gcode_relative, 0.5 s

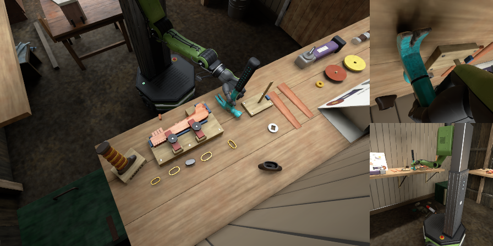R 753 -214 931, 86 -49 13, 46 64 -62, 0, tips 41 49 111, 21 41 62, 5 41 64, -10 38 59. Base. Camera 896 -673 1623, -30 31 -90, 72 70 -1

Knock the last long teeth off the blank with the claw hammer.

G91 G1 X0.6 Y-3.3 Z-0.6 A1.6 B0.0 C-0.6 S0.0
